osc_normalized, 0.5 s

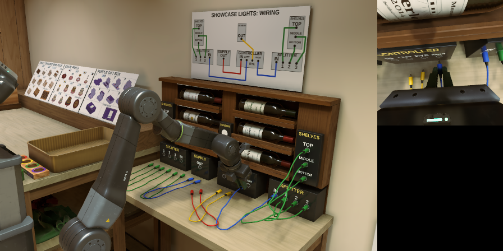R 683 -123 845, 53 0 -85, -1 -100 0, 12. Base. Camera -347 -797 1414, 70 66 -26, 69 -72 1

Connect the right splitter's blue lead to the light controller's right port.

[0.015, 0.001, -0.027, 0.000, 0.000, 0.000, 1.00, 0.000, 0.000, 0.000]
